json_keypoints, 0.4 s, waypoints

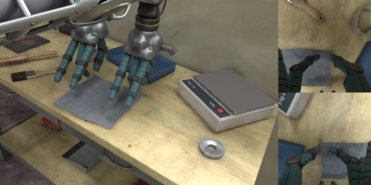R 878 112 66, 0 0 -100, -94 -34 0, 36, tips 0 -33 232, 37 164 207, 0 31 234, -37 156 213. L 785 319 61, -1 0 -100, 94 34 -1, 36, tips 0 34 232, 37 -165 206, 0 -31 235, -37 -165 206. Camera 271 -470 604, 59 57 -57, 74 -67 10
{"right": {"points": [877.4, 112.9, 185.5, 904.1, 122.1, 65.5, 851.0, 102.7, 65.5], "thumb": [0.0, -33.4, 232.0], "index": [36.8, 164.1, 206.8], "middle": [0.0, 31.3, 234.2], "ring": [-36.8, 156.4, 213.4]}, "left": {"points": [786.6, 319.1, 181.0, 811.7, 328.8, 60.8, 759.1, 309.7, 61.2], "thumb": [0.0, 33.5, 231.9], "index": [36.8, -164.7, 206.3], "middle": [0.0, -30.7, 234.7], "ring": [-36.8, -164.7, 206.3]}}

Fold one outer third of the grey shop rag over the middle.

{"right": {"points": [865.0, 111.7, 150.6, 891.3, 121.5, 30.6, 838.0, 102.6, 30.7], "thumb": [0.0, -33.7, 231.9], "index": [36.9, 164.0, 206.9], "middle": [0.0, 31.5, 234.1], "ring": [-36.9, 163.7, 206.0]}, "left": {"points": [793.2, 314.3, 148.0, 818.7, 324.0, 27.7, 765.5, 304.8, 28.2], "thumb": [0.0, 33.4, 232.0], "index": [36.9, -164.6, 206.5], "middle": [0.0, -31.1, 234.8], "ring": [-36.9, -164.6, 206.5]}}
